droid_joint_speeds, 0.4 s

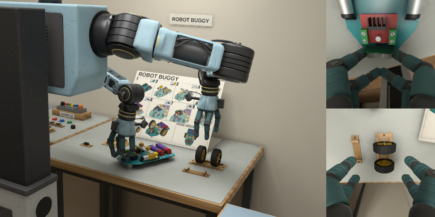R joints 62 68 -77 102 -103 80 -145, 449 -334 130, 0 0 -100, 100 -1 0, 80, tips 19 -48 131, 19 48 131, -19 48 131, -19 -48 131. L joints 71 -9 -112 86 -102 79 -18, 271 -84 47, -9 15 -98, -47 -88 -9, 34, tips 18 23 130, 19 -28 132, -19 -5 125, -19 5 125. Torso joints 780. Base. Camera -739 -737 534, 87 42 -25, 45 -89 4

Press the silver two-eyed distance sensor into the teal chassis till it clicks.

[0.00, 0.01, 0.00, 0.02, 0.00, 0.00, 0.01, 0.28, 0.000, 0.000, 0.000, 0.000, 0.000, 0.000, 0.000, 0.000, 0.000, 0.000, 0.000, 0.000, 0.00, 0.01, 0.00, 0.02, -0.01, 0.00, 0.01, 0.88, -0.001, 0.003, 0.003, 0.000, 0.000, 0.000, 0.000, 0.000, 0.000, 0.000, 0.000, 0.000, 0.000, 0.000, 0.000, 0.000]
